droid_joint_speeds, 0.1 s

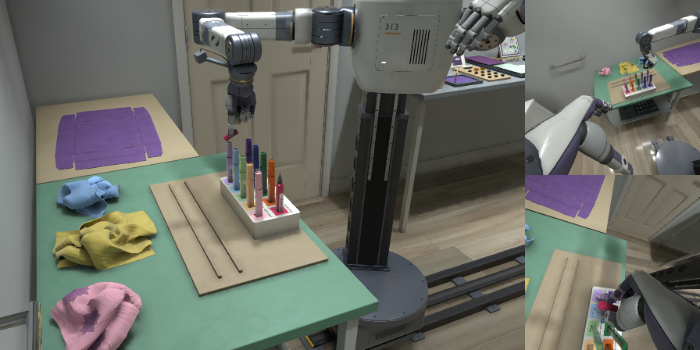R joints 89 88 -90 117 -89 105 26, 373 -465 1009, 39 -6 -92, -92 -9 -38, 4, tips 16 32 125, 16 57 126, 7 44 67, -10 41 60, -21 40 54. L joints -34 133 60 113 145 -55 5, 401 79 1254, -31 -16 -94, -60 80 6, 96, tips 15 12 123, 21 -106 124, 4 -106 125, -13 -107 122, -28 -104 102. Torso joints 727. Base. Camera 1503 -284 1456, -89 -8 -45, -9 100 0

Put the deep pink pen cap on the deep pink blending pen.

[-0.01, -0.09, 0.08, -0.38, 0.59, -0.26, 0.11, 1.00, 0.000, 0.000, 0.000, 0.000, 0.000, 0.000, 0.000, 0.000, 0.000, 0.000, 0.000, 0.000, 0.000, 0.000, 0.000, 0.00, 0.00, 0.00, 0.00, 0.00, 0.00, 0.00, 0.00, 0.000, 0.000, 0.000, 0.000, 0.000, 0.000, 0.000, 0.000, 0.000, 0.000, 0.000, 0.000, 0.000, 0.000, 0.000, 0.000, 0.000, 0.000, 0.00]
